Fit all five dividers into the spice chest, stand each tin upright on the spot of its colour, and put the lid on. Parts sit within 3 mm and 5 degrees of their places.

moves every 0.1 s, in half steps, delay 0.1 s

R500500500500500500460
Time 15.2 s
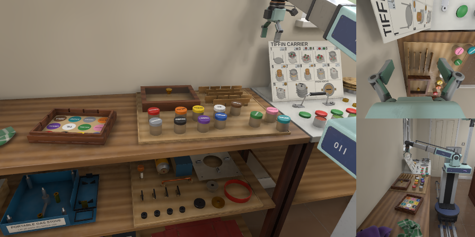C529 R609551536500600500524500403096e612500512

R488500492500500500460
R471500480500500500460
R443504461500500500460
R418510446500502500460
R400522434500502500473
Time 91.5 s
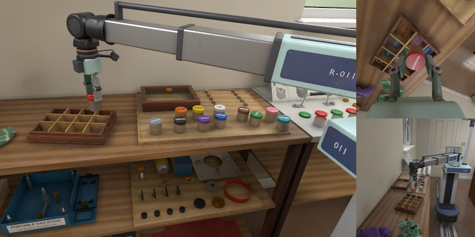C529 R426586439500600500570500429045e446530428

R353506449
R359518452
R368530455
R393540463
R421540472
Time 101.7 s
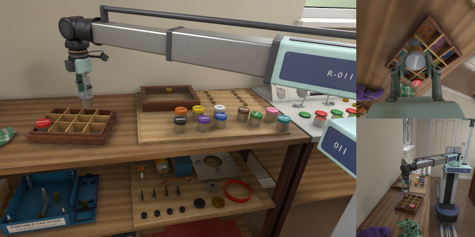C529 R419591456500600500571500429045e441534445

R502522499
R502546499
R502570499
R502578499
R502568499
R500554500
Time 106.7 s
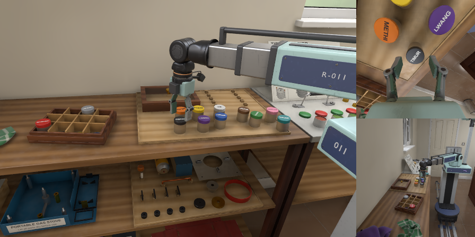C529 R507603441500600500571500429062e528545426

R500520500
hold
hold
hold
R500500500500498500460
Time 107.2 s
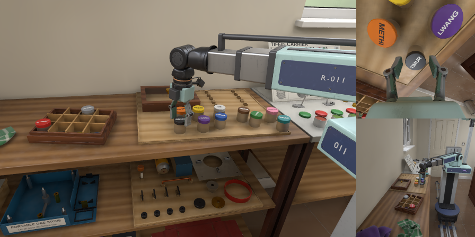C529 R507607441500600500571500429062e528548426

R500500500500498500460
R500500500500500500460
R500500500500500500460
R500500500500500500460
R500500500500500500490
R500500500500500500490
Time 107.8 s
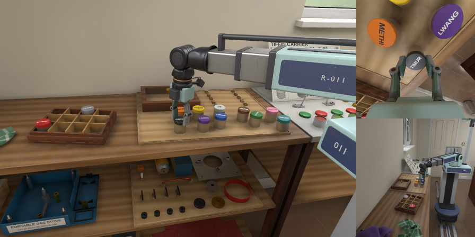C529 R507607441500600500571501430045e528548426

R500500500500500500490
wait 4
R500478500
R500452500
R497424500
R492408499
R468406495
R440414492
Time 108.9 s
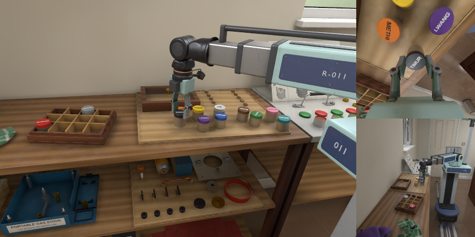C529 R507598441499600500571501430045e528540426

R403438488
R377462484
R361482481
R352492479
R350498480
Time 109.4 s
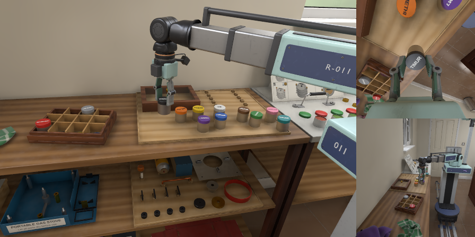C529 R490586439500600500571500430045e511530425

R347500480
R349500478
R349500478
R349500478
R349500478
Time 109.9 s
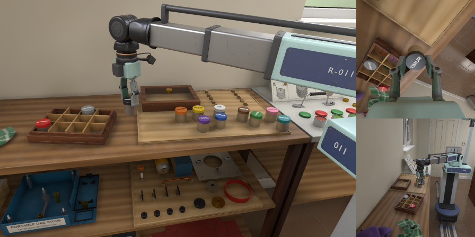C529 R458586434500600500571500430045e478530423

R349500478
R349502478
R353504480
R356510480
R364516481
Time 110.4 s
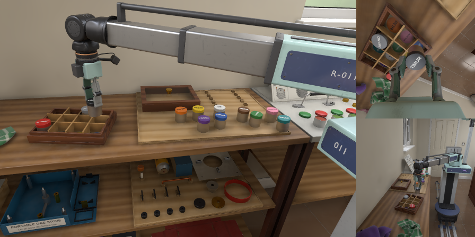C529 R429586430500600500571500430045e449530421

R372522482
R392524484
R414522490
R445514493
hold
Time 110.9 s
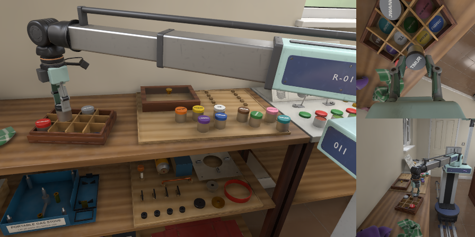C529 R407590427500600500571500430045e430534419

hold
hold
hold
R500522500
R501544502
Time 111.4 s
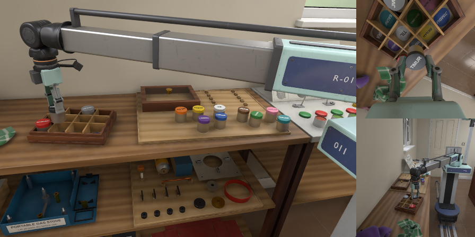C529 R404591427500600500571501430045e428534419

R501566502
R501576502
R500566500
R500552500
R500532500
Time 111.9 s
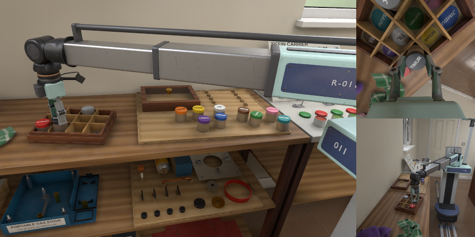C529 R405604427500600500571500430045e429546419

hold
hold
hold
hold
R500500500500500500517
hold
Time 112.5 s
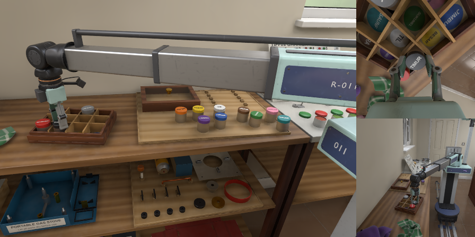C529 R405606427500600500571501430045e429547419

hold
hold
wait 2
R500476500
R506452501
R528430509
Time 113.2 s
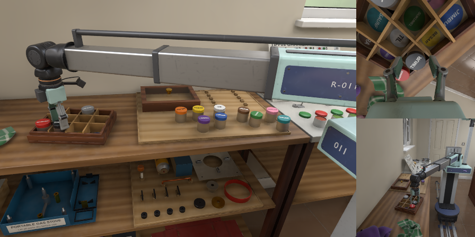C529 R405605427500600500571500430062e429545419

R558428518
R594446530
R621468538
R639486545
R647498548
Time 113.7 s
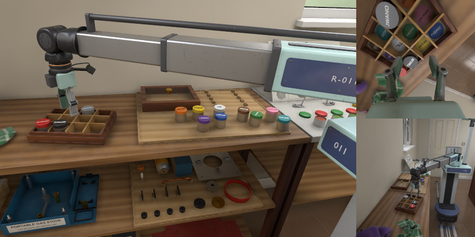C529 R416594431499600500571501430062e440537422

R649504547
R650506549
R651506547
R651504547
R651504547
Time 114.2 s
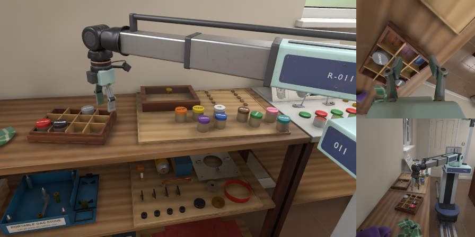C529 R447594441499600500571501430062e473537431

R650504549
R650504549
R650504549
R650506549
R649506547
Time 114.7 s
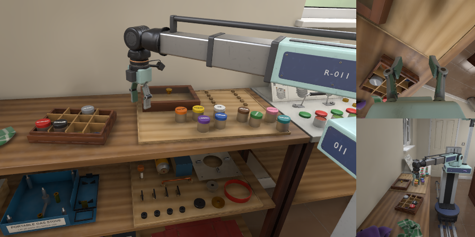C529 R476595450499600500571501430062e501538438

R645510545
R635512543
R614516536
R591514530
R558512518
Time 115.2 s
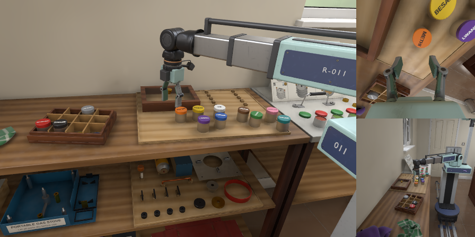C529 R503597459499600500571501430062e524540443

R530506509
hold
hold
hold
hold
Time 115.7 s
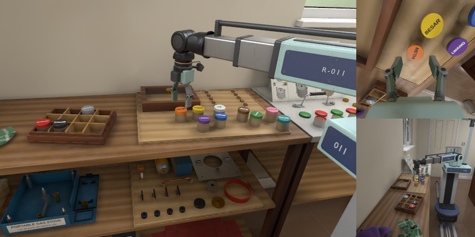C529 R508598461499600500571501430062e527540444

R503518503499502498500
R503536507
R503550507
R502550506
R501536502
hold
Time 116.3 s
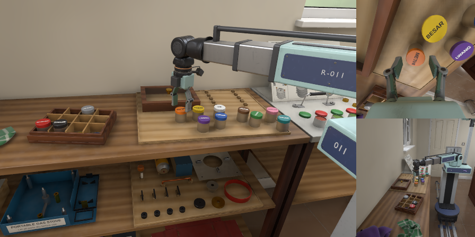C529 R508605462500600500571500429062e527547445

R500508500
hold
hold
hold
R500500500500500500460
R500500500500500500460
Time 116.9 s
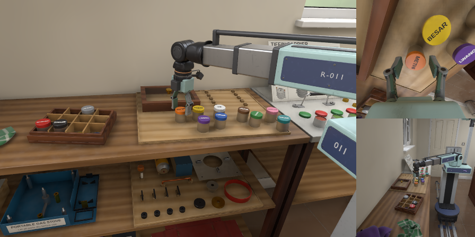C529 R509607462500600500571500429062e527548445

R500500500500500500460
hold
R500500500500500500460
R500500500500500500490
R500500500500500500490
R500500500500500500490
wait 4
R500478500
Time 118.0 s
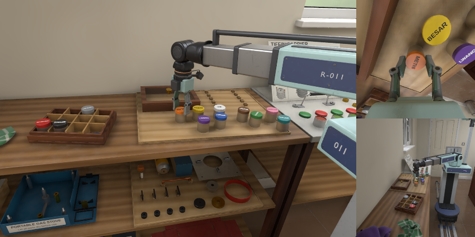C529 R509607462500600500571500429045e527548445

R500454500
R497426500
R494410499
R472408497
R448416496
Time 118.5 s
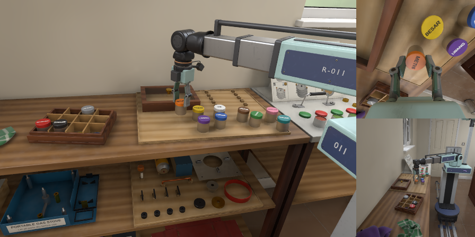C529 R508596462500600500571500429045e527540445

R413436494
R386460492
R366478490
R358492489
R353496487
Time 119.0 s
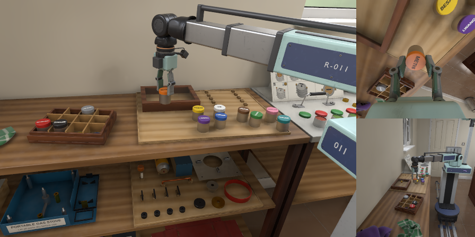C529 R487586460501600500571499429045e506530445

R353500487
R353500487
R355502489
R358506489
R362510488
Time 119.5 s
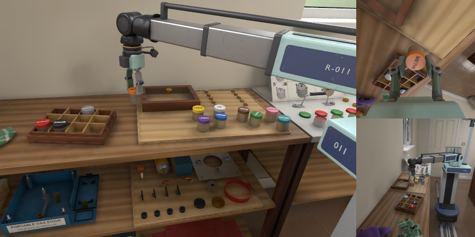C529 R459586458501600500571499429045e480530445

R368516489
R377522488
R397524491
R420522493
R449514497
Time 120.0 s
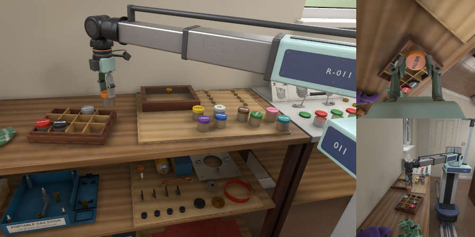C529 R437590456501600500571499429045e461533444

R473506499
hold
hold
hold
hold
R503522500
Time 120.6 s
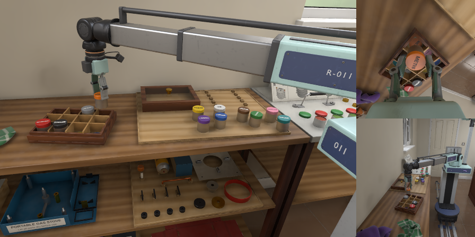C529 R433591455500600500571500429045e455534444

R503544500
R503568500
R500576500
R500568500
R500554500
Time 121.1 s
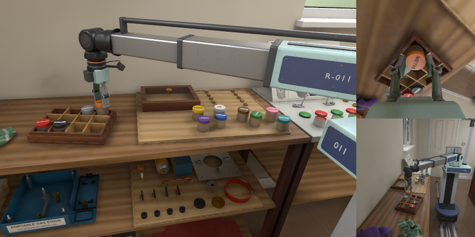C529 R433602456500600500571500429045e455544444

R502534499
hold
hold
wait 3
R500502500500500500517
hold
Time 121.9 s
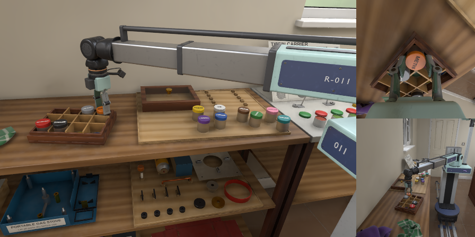C529 R433606455500600500571500429045e455547444

hold
hold
hold
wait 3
R500476500
R504452502
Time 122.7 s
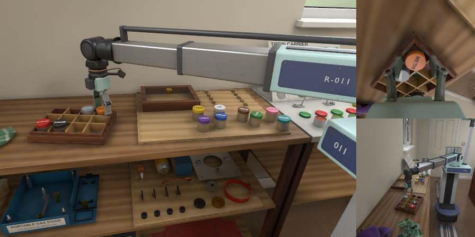C529 R433606455500600500571500429062e455547444

R525430503
R553426506
R592444508
R620468511
R641488515
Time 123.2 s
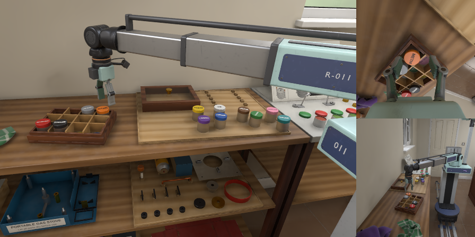C529 R441595456500600500571500429062e466537444

R649498516
R652504516
R653504515
R653506515
R652506513
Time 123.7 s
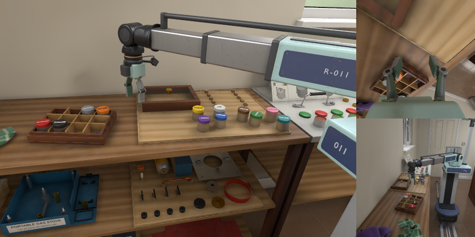C529 R470594459500600500571500429062e494537446

R653506515
R652506513
R652506513
R651506515
R646510515
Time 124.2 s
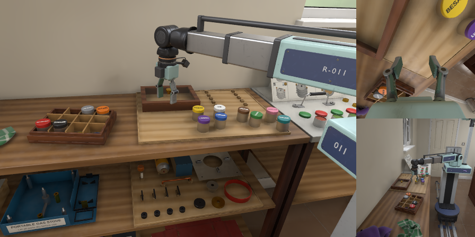C529 R500595462500600500571500429062e522538446

R637514513
R615516512
R590514510
R556510506
R530506502
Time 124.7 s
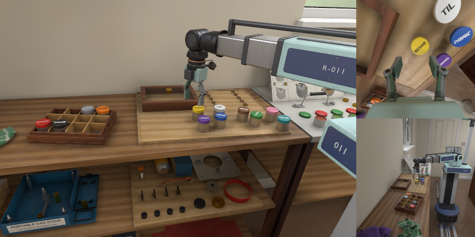C529 R522598465500600500571500429062e539540447

hold
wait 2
R500500500
R500502500500498500500
R501518504
R503534507
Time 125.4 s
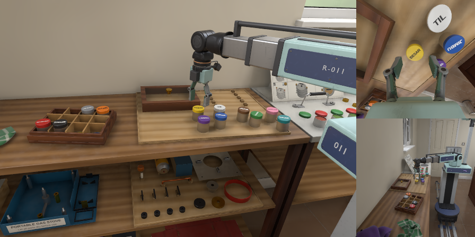C529 R526599465500600500571500429062e542541447

R503548507
R502548506
R501536502
hold
R500508500
